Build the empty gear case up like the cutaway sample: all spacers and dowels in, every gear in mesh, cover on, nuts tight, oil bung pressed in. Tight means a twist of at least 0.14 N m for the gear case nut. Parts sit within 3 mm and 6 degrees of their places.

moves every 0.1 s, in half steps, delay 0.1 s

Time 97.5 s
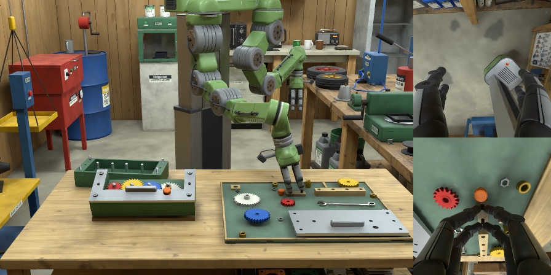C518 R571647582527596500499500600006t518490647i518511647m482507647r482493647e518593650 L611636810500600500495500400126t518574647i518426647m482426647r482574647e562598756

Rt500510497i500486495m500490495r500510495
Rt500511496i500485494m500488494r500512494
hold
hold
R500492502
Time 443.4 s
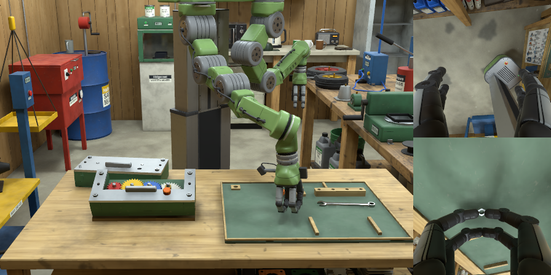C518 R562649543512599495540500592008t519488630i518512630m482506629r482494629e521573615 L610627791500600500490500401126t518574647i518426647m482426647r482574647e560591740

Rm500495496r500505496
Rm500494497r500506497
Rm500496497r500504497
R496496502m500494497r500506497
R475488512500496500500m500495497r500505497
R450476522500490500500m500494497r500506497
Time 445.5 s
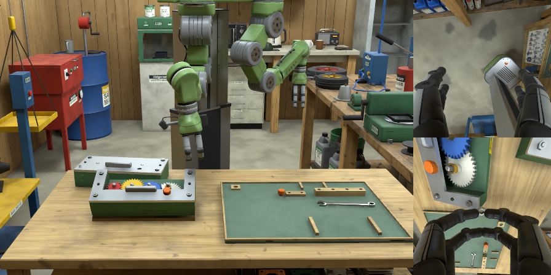C518 R486619575513599501487501599008t519488630i518511630m482506629r482494629e487577648 L610627791500600500490500401126t518574647i518426647m482426647r482574647e560592740

R397500542502478502500e475500516
R397502544502480502500e475498514
R395504542502480502500e475494512
R395508542500478502500e475494508
R397512542500478502500e472500504
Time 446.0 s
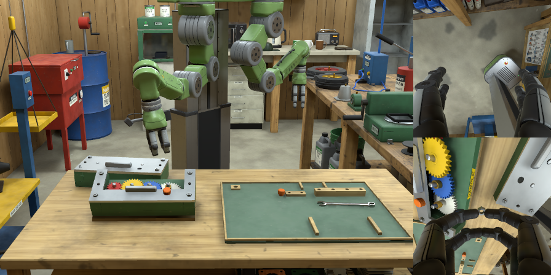C518 R458620586512599504468501595008t519488630i518511630m482506629r482494629e480577652 L610627791500600500490500401126t518574647i518426647m482426647r482574647e560591740

R399516542502478502500e470502500
R399518542500478502500
R399522542500480502500
R399524542500480502500
R401524542500480502500
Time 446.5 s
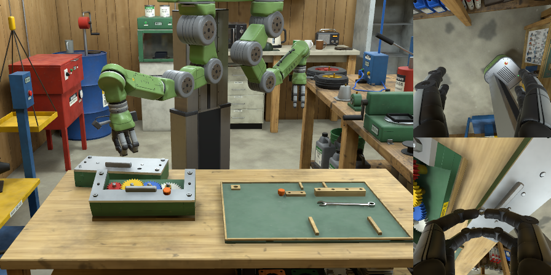C518 R430625598512599506449501586008t519488630i518511630m482506629r482494629e470577652 L610627791500600500490500401126t518574647i518426647m482426647r482574647e560591740

R401524542500480502500
R401524542500480502500
R403524540500480502500
R418520533500482504500
R440514525498486504500
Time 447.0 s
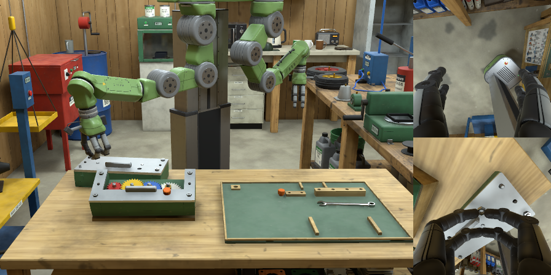C518 R406632608511599508435501576008t519488630i518511630m482506629r482494629e459576651 L610627791500600500490500401126t518574647i518426647m482426647r482574647e560591740

R467508515
hold
hold
hold
hold
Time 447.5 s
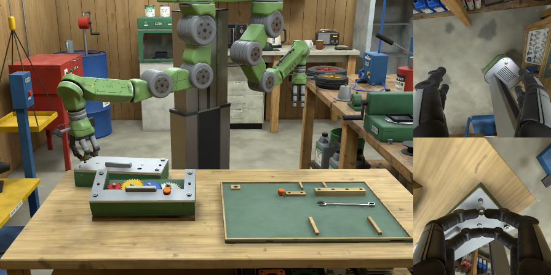C518 R397634611509599508431500572008t519488630i518511630m482506629r482494629e455576650 L610627791500600500490500401126t518574647i518426647m482426647r482574647e560591740

hold
hold
hold
hold
R496502496500486500500t500506496i500491495m500492495r500509495
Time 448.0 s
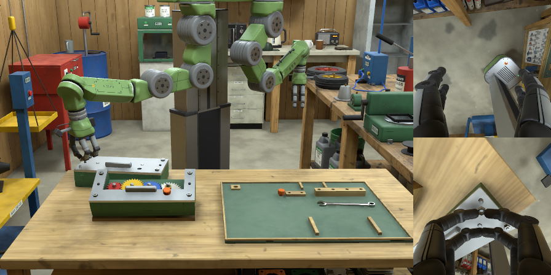C518 R397634611509599508431500572008t519488630i518511630m482506629r482494629e455576650 L610627791500600500490500401126t518574647i518426647m482426647r482574647e560591740

R487506493500470500500t500508496i500489494m500490494r500511494
R488508495500466500500m500489494
R494508498500470500500t500509495i501488493m500488493r500512493
R498508502500482500500
R500506502
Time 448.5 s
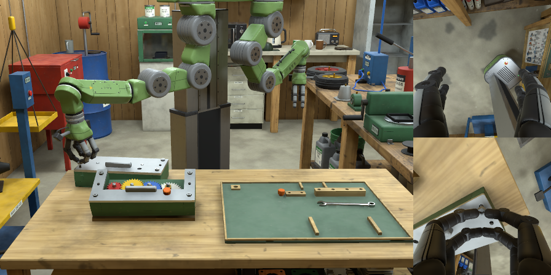C518 R395636610507599511415500553007t519488631i518512630m482506630r482494630e453575649 L610627791500600500490500401126t518574647i518426647m482426647r482574647e560591740

R502506502500498502500
R502506502
R502506502
R502506500500508500500
R506504496500548500500e496502500
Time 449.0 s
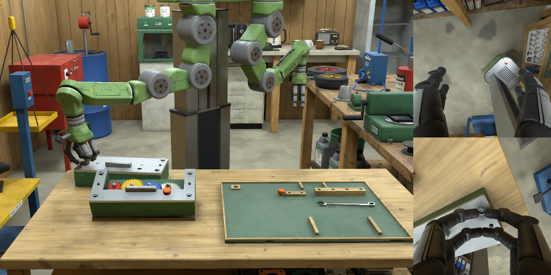C518 R395638611506599511415500552007t519488630i518512630m482506630r482494630e453576649 L610627791500600500490500401126t518574647i518426647m482426647r482574647e560591740

R511504491500588500500
R511504489500606500500
R509504487500610500500
R505504486500612498500
R503504486500612498500
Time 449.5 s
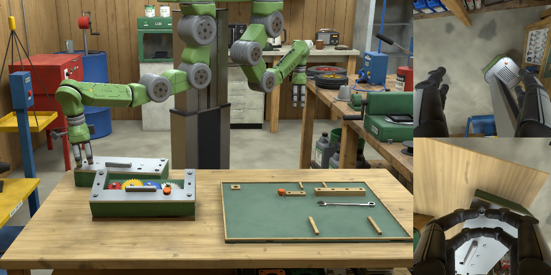C518 R397638607511599502483500599007t519488630i518512630m482506630r482494630e453580649 L610627791500600500490500401126t518574647i518426647m482426647r482574647e560591740

R499504486500612500500
R497504486500612500500
R493504489500610498500
R491504491498610498500
R489504493500612500500
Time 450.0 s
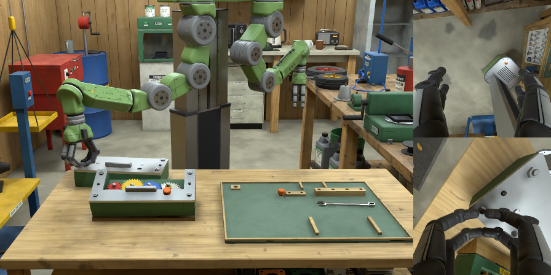C518 R395638602507599490583500556007t519488630i518512630m482506630r482494630e454589651 L610627791500600500490500401126t518574647i518426647m482426647r482574647e560591740

R488504495500612500500
R486504499498612500500
R486504503498612498500
R487504507500610498500i501487494
R489504509500610500500
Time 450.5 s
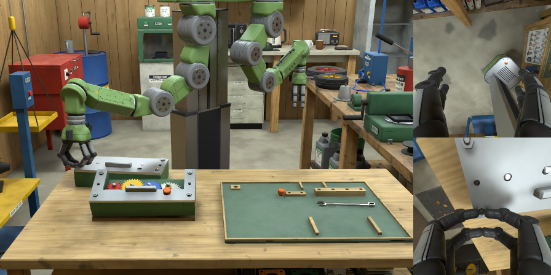C518 R391638602496599488594500465007t519488630i518512630m482506630r482494630e455594651 L610627791500600500490500401126t518574647i518426647m482426647r482574647e560591740

R491504511500612500500
R493504515500612500500
R495504516500612500500
R499504516500612500500
R503504518500610500500
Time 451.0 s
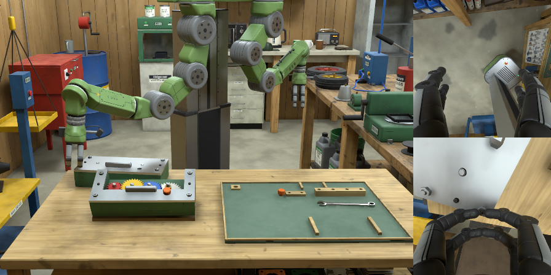C518 R387638606488599499507500400007t519488631i518511630m482506630r482494630e455596650 L610627791500600500490500401126t518574647i518426647m482426647r482574647e560591740

R505504518500610500500
R509504515500612500500
R511504515500612500500
R515504513500612500500i501488493
R517504509500612500500i501488493
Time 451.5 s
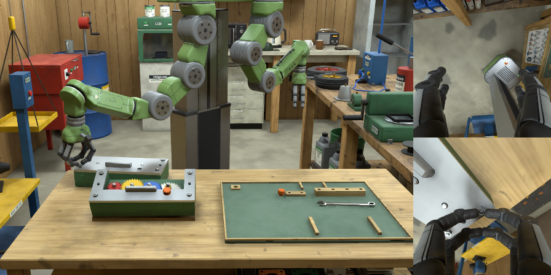C518 R389638610492599509423500436007t519488631i518512631m482506630r482494630e454596648 L610627791500600500490500401126t518574647i518426647m482426647r482574647e560591740

R519504507500610500500i501488493
R518504503502602500500i501488493
R512504501502566498500i501487493
Ri501488493
Ri501488493
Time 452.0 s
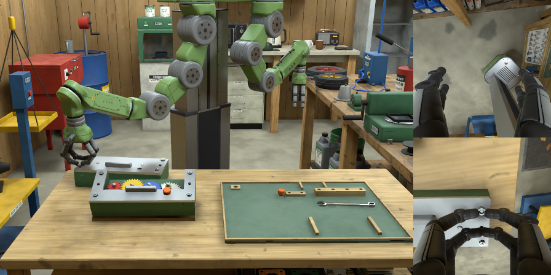C518 R393638611501599512401500510007t519488631i518512630m482506630r482494630e452596647 L610627791500600500490500401126t518574647i518426647m482426647r482574647e560591740

Ri501488494
Rt499507496i501490496m500491495r500509495
Rt500502499i500497499m500497499r500503499
Rt500499500i500501500m500501500r500499500
Rt500498500
Rt500497500i500502500m500502499r500498499
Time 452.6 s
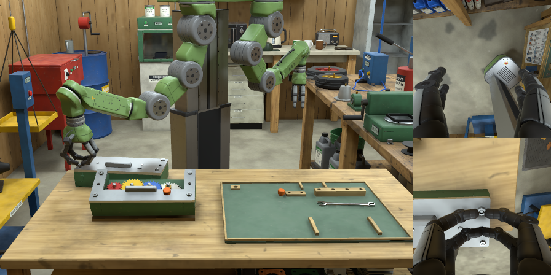C518 R393638611501599512401500511008t519488630i518512630m482507630r482493630e452596647 L610627791500600500490500401126t518574647i518426647m482426647r482574647e560591740

Rt500497500i500503500m500502499r500498499
Rt500495500i500506500m500507500r500493500
Ri500508500m500510501r500490501
Ri500505500m500509501
Ri500501500
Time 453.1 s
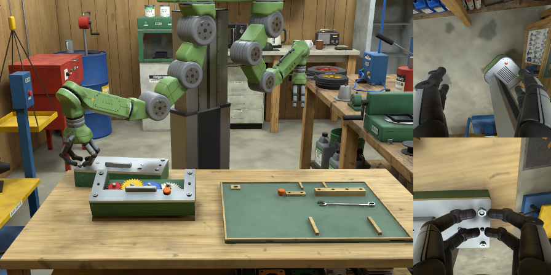C518 R393639611502599512401500511021t519482630i518519630m482515630r482485630e452596647 L610627791500600500490500401126t518574647i518426647m482426647r482574647e560591740

hold
hold
R500498502500492500500
R494500500500452500500
R490500499500410500500
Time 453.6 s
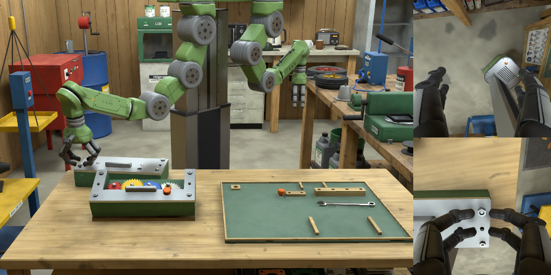C518 R393639611501599513400500508022t519481630i518519630m482518631r482482631e452596647 L610627791500600500490500401126t518574647i518426647m482426647r482574647e560591740

R488500497500390500500
R487498493498386500500
R489498491498386500500
R491498489500386502500
R495498486500386502500
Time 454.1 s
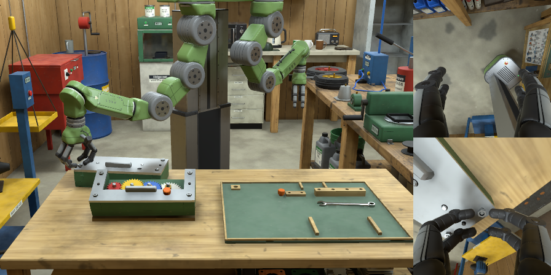C518 R388639609490599507447500415022t519481630i518519630m482518631r482482631e455597649 L610627791500600500490500401126t518574647i518426647m482426647r482574647e560591740

R499500484500386500500
R501498484500386500500
R505498486500386500500
R509498487500386500500
R513498489500386500500
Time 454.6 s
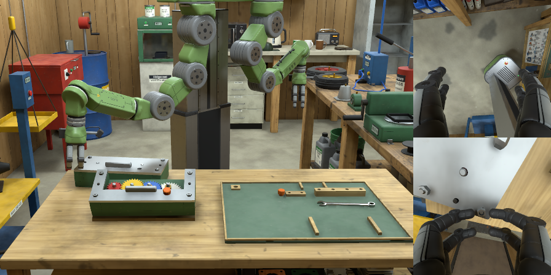C518 R388639604489599495541500409022t519481630i518519630m482518631r482482631e456597651 L610627791500600500490500401126t518574647i518426647m482426647r482574647e560591740

R515500491498386500500
R515500493500386500500
R518498499500386500500
R518498501500386500500
R518498505500386500500
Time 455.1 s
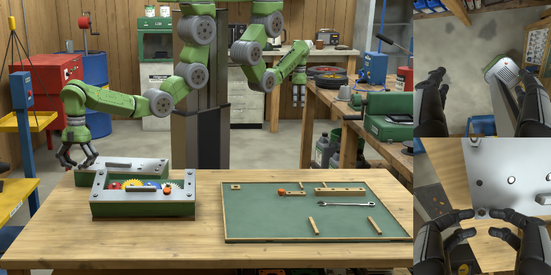C518 R392639602499599488600500494022t519481630i518519630m482518631r482482631e455594651 L610627791500600500490500401126t518574647i518426647m482426647r482574647e560591740

R517498507500386500500
R515498511500386500500
R513498515500386500500
R509498517500386500500
R507498517500386500500t500504500i500498501m500497500r500503500
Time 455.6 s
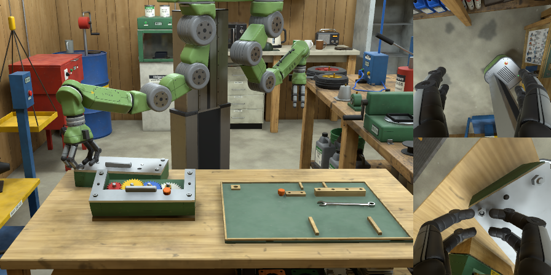C518 R396639604510599494551500586022t519481630i518519630m482518631r482482631e453588650 L610627791500600500490500401126t518574647i518426647m482426647r482574647e560591740

R503498516500384500500t500507500i500496501m500495500r500505500
R499498516500392500500i500495500m500495500r500505500
R499498510500434500500i500495500m500495500r500504500
R500498506500478500500t500499499i500498499m500498499r500502499
Rt500502497i500494496m500494496r500506496
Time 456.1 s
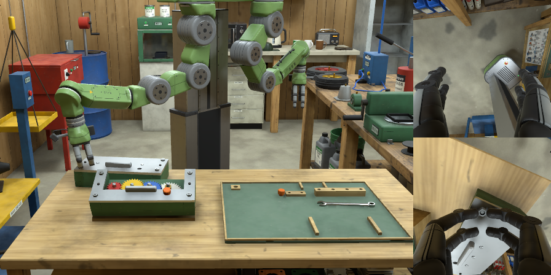C518 R397639608511599505460500592011t519488631i518514631m482513631r482487631e453582649 L610627791500600500490500401126t518574647i518426647m482426647r482574647e560591740

R502498500500508500500t500506496i500489493m500490493r500511493
R502498494500548500500t500508495i500487492m500488492r500512492
R503500488500590500500i500488494m500492496r500508496
R501500484500608500500t500508496i500487494m500492497r500508497
R497500484500610500500t500508497m500493498r500507498
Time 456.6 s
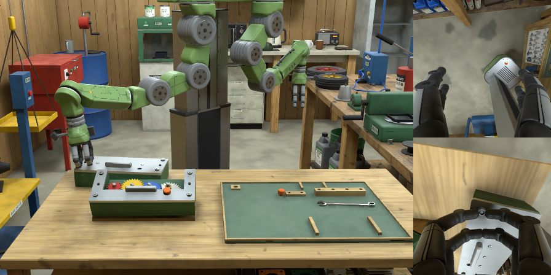C518 R397639607512599501494500600008t519488629i518512629m482506626r482494626e453584650 L610627791500600500490500401126t518574647i518426647m482426647r482574647e560591740

R495500486500610500500t500507497i500489495m500495498r500506498
R491500489500610500500t500505498i500492497m500497499r500503499
R489502491500612500500t500503499i500494498m500499500r500501500
R487502493500612500500t500502499i500496498m500501500r500499500
R486502497500610500500t500501499i500497499m500502501r500498501
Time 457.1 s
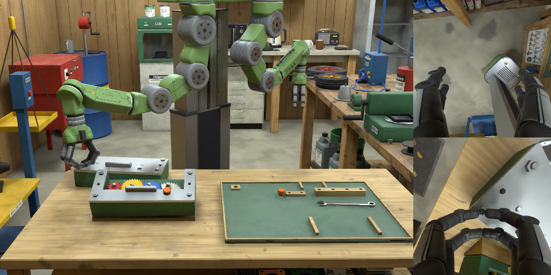C518 R395639602507599490584500555008t519488630i518512630m482506628r482494628e454591651 L610627791500600500490500401126t518574647i518426647m482426647r482574647e560591740

R486502501500610500500i500498499m500502501r500498501
R486502503500612500500t500501500i500499500m500502501r500498501
R487502507500612500500t500501500m500502501r500498501
R487502511500610500500i500501500m500502501r500498501
R489502513500612500500i500499500
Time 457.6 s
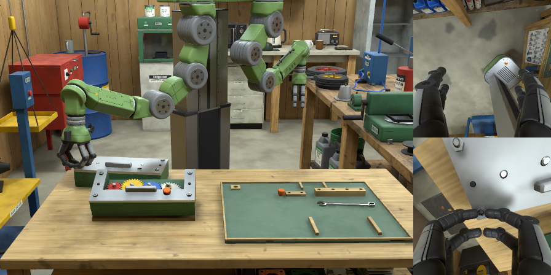C518 R390639602495599489589500454009t519487630i518512630m482509629r482491629e455596651 L610627791500600500490500401126t518574647i518426647m482426647r482574647e560591740

R493502515500612500500m500500499
R495502516500610502500t500502499i500497499m500498499r500502499
R499502516500610502500i500496499
R503502518500612500500t500503499i500495498m500497499r500503498
R505502518500612500500
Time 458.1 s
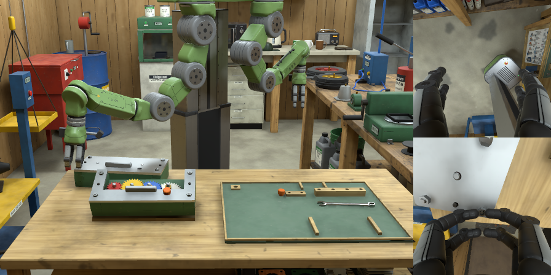C518 R388639607487599501493500400009t519488630i518512630m482509629r482491629e455598650 L610627791500600500490500401126t518574647i518426647m482426647r482574647e560591740

R509502515500610500500i500496498
R513502513500610500500t500502499m500501500r500500501
R515502513502612500500i500497499r500499501
R517502509502612500500t500501500i500498499m500502501
R517502507500610500500r500498500
